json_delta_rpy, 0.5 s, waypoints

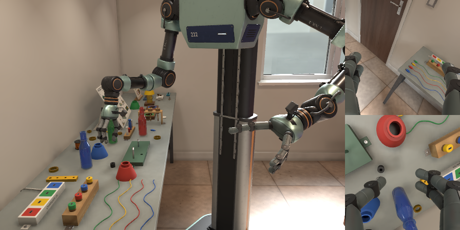R 457 -277 153, 24 9 -97, 93 28 25, 47, tips 0 -36 145, 12 29 146, -12 29 146. L 467 381 301, 88 -37 -29, -28 -91 32, 126, tips 0 75 145, 12 -74 147, -12 -74 147. Base. Camera 1073 667 577, -70 -65 -28, -67 74 -2

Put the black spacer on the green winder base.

{"right": {"position": {"x": -28.9, "y": -32.4, "z": -104.7}, "rotation": {"roll": -5.4, "pitch": 13.8, "yaw": 11.0}, "thumb": {"thumb_x": 0.0, "thumb_y": 2.6, "thumb_z": 1.0}, "index": {"index_x": 0.0, "index_y": 3.3, "index_z": 0.9}, "middle": {"middle_x": 0.0, "middle_y": 3.3, "middle_z": 0.9}}, "left": {"position": {"x": 0.8, "y": 1.3, "z": -0.9}}}
